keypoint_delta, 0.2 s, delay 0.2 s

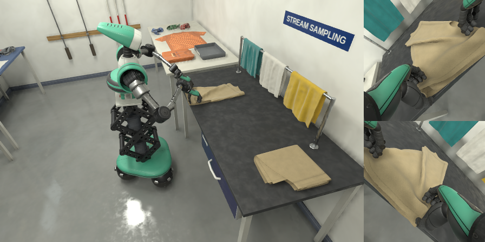R 29 1008 1519, -2 100 -1, 93 2 37, 50, tips 15 14 124, 21 79 125, 4 79 125, -12 80 121, -27 82 110. L -26 1008 1732, -1 100 1, -100 -1 -4, 50, tips 15 -14 125, 21 -79 125, 4 -79 125, -12 -80 121, -27 -82 109. Base. Camera 1830, -4 62 78, 100 7 0

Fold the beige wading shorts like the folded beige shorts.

R517477508480492493471506489t500500500i500500501m500500500r500500500l499500500 L520478501478492497468506497t500501500i500500500m500500500r500500500l500500500 B500500500
